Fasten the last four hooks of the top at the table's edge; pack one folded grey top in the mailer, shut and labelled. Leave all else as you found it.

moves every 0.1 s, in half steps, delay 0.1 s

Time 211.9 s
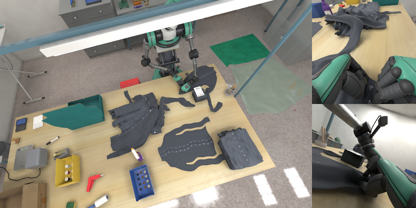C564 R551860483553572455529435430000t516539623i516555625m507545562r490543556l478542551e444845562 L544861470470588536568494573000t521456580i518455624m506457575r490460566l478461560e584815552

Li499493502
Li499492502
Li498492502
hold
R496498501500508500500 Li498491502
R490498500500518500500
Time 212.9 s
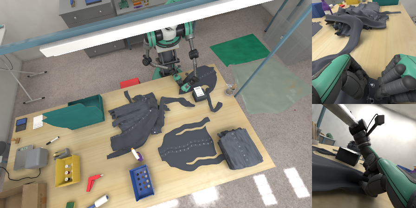C564 R548860484546573449519436426000t516539623i516555625m507545562r490543556l478542551e447847567 L544861470470588536568494573000t521456580i517454624m506457575r490460566l478461560e584815552

R492500500504516501500 L500498500i498489503
L502488500
R500500500500502500500 L508484500
L516484500i499497501
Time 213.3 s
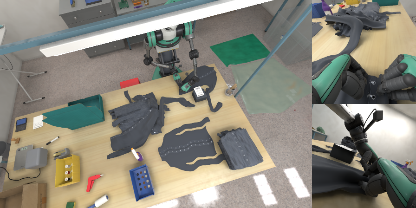C564 R546860484540574447512438423000t516539623i516555625m507545562r490543556l478542551e450849570 L544860470470588536568493573000t521456580i516447626m506457575r490460566l478461560e584815552

L525488502i501505499
L527490502i501507498
Li501507498
L506498501i501504499
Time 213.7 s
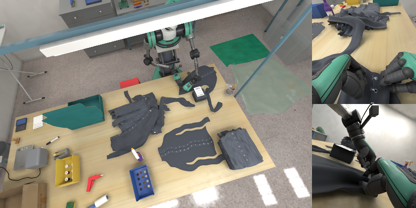C564 R546860484540574446512438423000t516539623i516555625m507545562r490543556l478542551e450849571 L549858470470588536568493573000t521456580i517449625m506457575r490460566l478461560e586815552

hold
hold
hold
L492500508e508506506
L483504516e512516514
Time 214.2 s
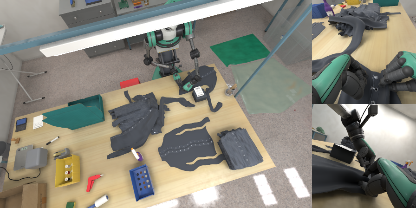C564 R546860484540574446512438423000t516539623i516555625m507545562r490543556l478542551e450849571 L549858470470588536568493573000t521456580i517451625m506457575r490460566l478461560e587815552

L482510519
L487514514
L492516508
R500498498 L497516505
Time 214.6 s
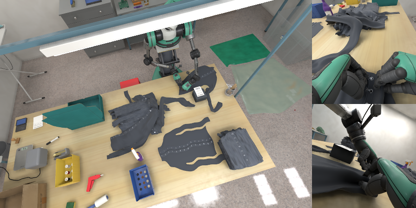C564 R546860484540574446512438423000t516539623i516555625m507545562r490543556l478542551e450849571 L546859473470588536568493573000t521456580i517452625m506457575r490460566l478461560e588818555

R501492498504506501500 L499510502
R503488497507512502500
R507488496509518502500e530502489
R507494496509522502500e530498478
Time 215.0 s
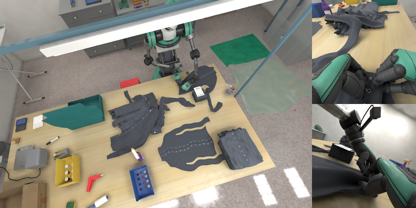C564 R547859484538576447510440421000t516539623i516555625m507545562r490543556l478542551e452849570 L546861474470588536568493573000t521456580i518452624m506457575r490460566l478461560e588819555

R509498494509524502500e532494472
R507498494507524502500e533494474 Li499499500
R505498497504516501500e522496480
hold
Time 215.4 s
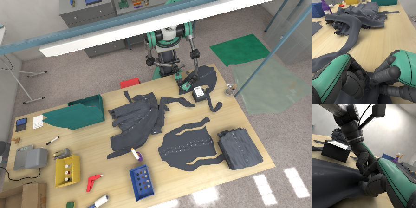C564 R548858483529579446499444417000t516539623i516555625m507545562r490543556l478542551e458848566 L546861474470588536568493573000t521456580i518453624m506457575r490460566l478461560e588819555

hold
hold
R498502499496498499500 Li499497501
R498504499494498499500
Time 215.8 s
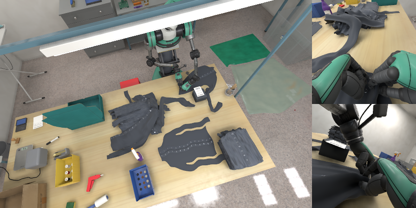C564 R548858482527580446496445417000t516539623i516555625m507545562r490543556l478542551e460848565 L546861474470588536568493573000t521456580i518454624m506457575r490460566l478461560e588819555

R498508499494498499500 Li499497501
R498508499 Li499497501
Li499497501
hold
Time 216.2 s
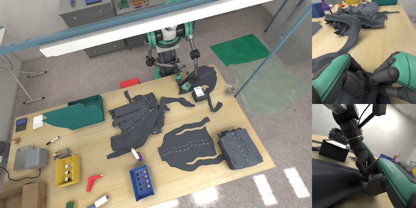C564 R547859482528577443497442419000t516539623i516555625m507545562r490543556l478542551e458848565 L546861474470588536568494573000t521456580i517453624m506457575r490460566l478461560e588819555

Li499496501
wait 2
R501502498509498502500
R503504495517496502500e501492479 Li498495501
R503502495515496503500
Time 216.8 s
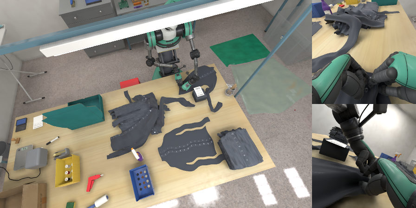C564 R547860482527580446497445417000t516539623i516555625m507545562r490543556l478542551e458848565 L546861474470588536568493573000t521456580i517453624m506457575r490460566l478461560e588819555

Li498494502
hold
hold
R499498502498500499500 L500504500
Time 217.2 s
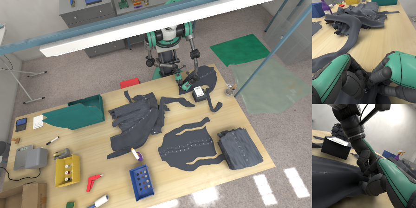C564 R548860482528582450499449414000t516539623i516555625m507545562r490543556l478542551e458847562 L546861474470588536568493573000t521456580i517453624m506457575r490460566l478461560e588819555

R499496502494498499500
R499494504494498499500
R499494504494498499500
R499496504496498499500
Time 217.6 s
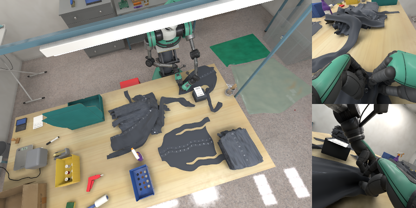C564 R547859482528581448499446416000t516539623i516555625m507545562r490543556l478542551e457847563 L546861474470588536568493573000t521456580i517452625m506457575r490460566l478461560e588819555

hold
hold
hold
R498500500496500499500 L503492497500502500500
R497500505489498497500 L511482495500504500500
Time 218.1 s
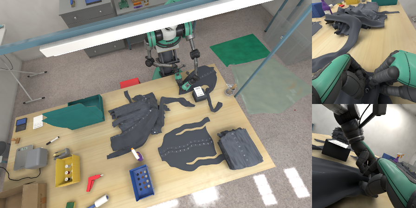C564 R547859483529579447500444417000t516539623i516555625m507545562r490543556l478542551e456847563 L546861474470588536568493573000t521456580i517452625m506457575r490460566l478461560e588819555

R496500507485498497500 L521482495500508500500
R496500509485498497500 L530490495500510498500i500501500
R495500512485500497500 L534496498500512498500i501503499
R497500511487500497500 L532496496500512498500
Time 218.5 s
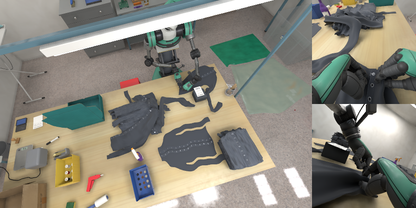C564 R547859484531574440500437423000t516539623i516555625m507545562r490543556l478542551e454848565 L550858473472589537572493569000t521456580i517449625m506457575r490460566l478461560e588815553

R498500507491500498500 L520498499500508500500i500502499
L508498500500504500500i500501500
Li500501500
hold
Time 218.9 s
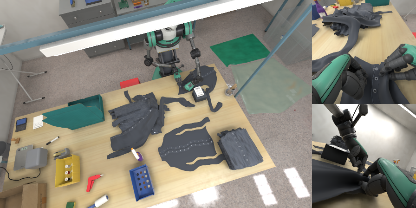C564 R546859485532570436499433426000t516539623i516555625m507545562r490543556l478542551e452848566 L554858473474589539575493566000t521456580i517452625m506457575r490460566l478461560e588812551

hold
R499500502502500491500 L497508505
R498500500502502483500e495500503 L497516511
R498500500504502481500 L497522511
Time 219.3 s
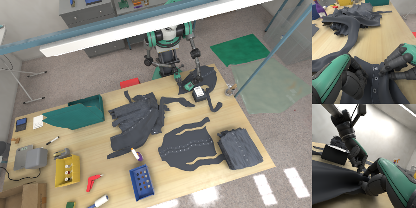C564 R546859485534569437497433425000t516539623i516555625m507545562r490543556l478542551e452848567 L554859473475589539575493566000t521456580i517453624m506457575r490460566l478461560e588812551

R500500500504504483500 L497518505
R501498498503506487500 L498512500
R504498493503512495500 Li500498501
R508498490502514500500 Li499497501
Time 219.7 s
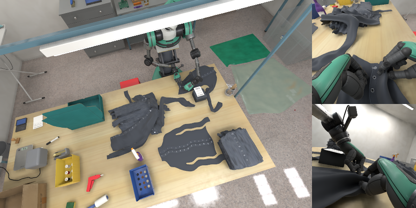C564 R546858484539567437487436425000t516539623i516555625m507545562r490543556l478542551e452848568 L553861474474589538575493566000t521456580i518454624m506457575r490460566l478461560e588814552

R508498490502514500500
R504498493502508500500 Li499496501
hold
hold
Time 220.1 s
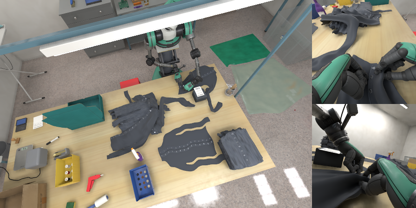C564 R547858483534568435482437425000t515539623i516555625m507545562r490543556l478542551e458849568 L553861474474589538575493566000t521456580i518454624m506457575r490460566l478461560e588814552

hold
R501502498506496509500
R501504494513492519500 Li499495502
R500504492518488524500
